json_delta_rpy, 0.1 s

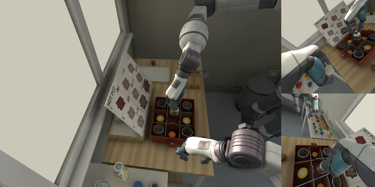R 642 224 169, -1 -1 -100, 62 78 -1, 5, tips 21 39 153, 24 74 155, 9 55 79. L 549 514 213, 0 0 -100, -97 25 0, 44, tips 21 -26 153, 30 -90 155, 6 -90 154. Base. Camera 654 819 928, 18 -64 -74, -98 -18 -9

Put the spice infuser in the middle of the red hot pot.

{"right": {"position": {"x": 0.0, "y": 1.4, "z": -0.3}, "grip": 0.00}}
